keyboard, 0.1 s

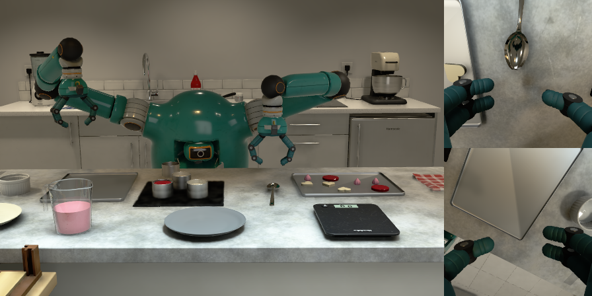R -464 258 1612, 1 100 -1, -83 0 -56, 55, tips 0 -36 135, 12 36 135, -12 36 135. L 149 374 1548, -1 100 -1, -100 -1 6, 54, tips 0 36 133, 12 -35 134, -12 -35 135. Base. Camera 448, 0 21 98, 100 1 0

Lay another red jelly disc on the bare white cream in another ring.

R> x1 L> d22 w7
